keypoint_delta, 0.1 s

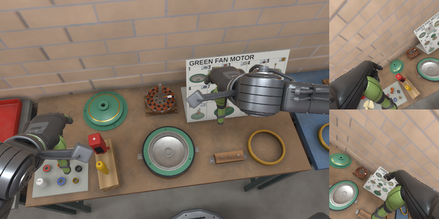R 127 539 307, 0 100 0, -13 0 99, 96, tips 15 -12 123, 24 105 124, 6 106 125, -10 40 67, -21 39 59. L -221 526 185, 0 100 0, 13 0 -99, 72, tips 15 12 123, 16 -105 124, 6 -44 75, -10 -40 67, -21 -39 59. Base. Camera 1799, 0 89 46, 100 0 0

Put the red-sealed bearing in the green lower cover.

R499499499t500500500i499500500m500500500r500500500l499500501 L494505501500501506499501492t500492502i500507502m500500500r500500499l499500501
